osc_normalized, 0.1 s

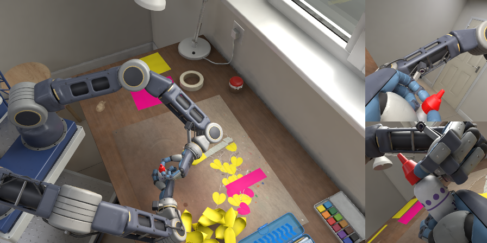R 633 118 855, -90 42 -5, 42 91 3, 0, tips 11 47 94, 17 31 64, 5 29 62, -8 24 57. L 671 99 914, -85 -50 -14, -49 87 -9, 8, tips 14 -24 90, 15 -53 92, 5 -36 62, -8 -34 54. Camera 887 -334 1794, -19 58 -79, 95 31 0

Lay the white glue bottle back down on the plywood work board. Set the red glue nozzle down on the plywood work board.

[0.000, 0.000, 0.000, 0.000, 0.000, 0.000, 1.00, 0.000, 0.000, 0.000, 0.000, 0.000, 0.000, 0.000, 0.000, 0.000, 0.000, 0.000, 0.000, 0.000, 0.000, 0.000, 0.000, 0.000, 0.000, 1.00, 0.000, 0.000, 0.000, 0.000, 0.000, 0.000, 0.000, 0.000, -0.007, 0.000, 0.000, 0.000]
